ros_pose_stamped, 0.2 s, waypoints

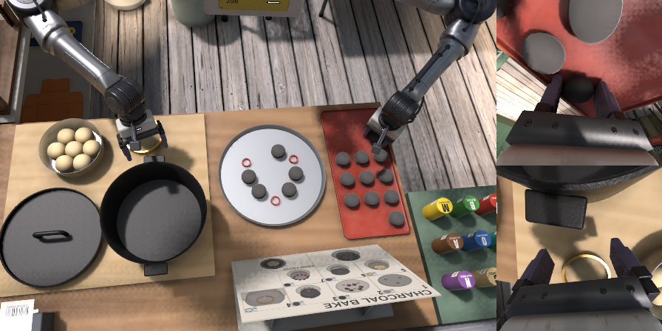R 510 -304 88, 39 16 -91, 39 -92 0, 94. L 434 394 24, 0 0 -100, -64 -77 -1, 54. Base. Camera 951 -84 1075, -37 6 -93, 2 100 6
right_pose: {position: {x: 0.5099, y: -0.3041, z: 0.0882}, orientation: {x: -0.958, y: -0.193, z: -0.210, w: 0.042}}
right_gripper: {position: 0.0940}
left_pose: {position: {x: 0.4336, y: 0.3944, z: 0.0236}, orientation: {x: -0.940, y: 0.342, z: -0.002, w: 0.002}}
left_gripper: {position: 0.0540}
base: {forward: 0.0000, left: 0.0000, turn_left: 0.000}

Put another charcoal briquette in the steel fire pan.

right_pose: {position: {x: 0.5098, y: -0.3042, z: 0.0881}, orientation: {x: -0.958, y: -0.193, z: -0.209, w: 0.042}}
left_pose: {position: {x: 0.4333, y: 0.3935, z: 0.0226}, orientation: {x: -0.940, y: 0.342, z: -0.002, w: -0.003}}
left_gripper: {position: 0.0140}
